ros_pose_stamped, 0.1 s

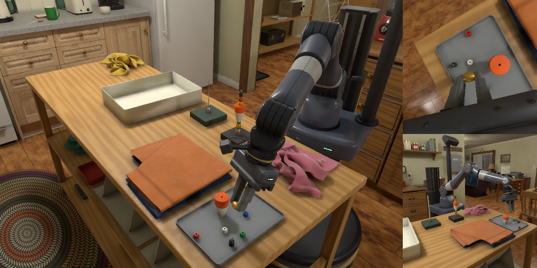R 741 46 92, 31 -14 -94, -42 -91 0, 20. Base. Camera 1227 318 621, -67 -53 -52, -62 78 0
pose: {position: {x: 0.7411, y: 0.0464, z: 0.0919}, orientation: {x: 0.962, y: -0.211, z: 0.169, w: 0.037}}
gripper: {position: 0.0198}
base: {forward: 0.0000, left: 0.0000, turn_left: 0.000}

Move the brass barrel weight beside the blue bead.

pose: {position: {x: 0.6974, y: 0.0680, z: 0.0876}, orientation: {x: 0.953, y: -0.252, z: 0.164, w: 0.045}}
gripper: {position: 0.0106}
base: {forward: -0.0002, left: 0.0000, turn_left: 0.000}
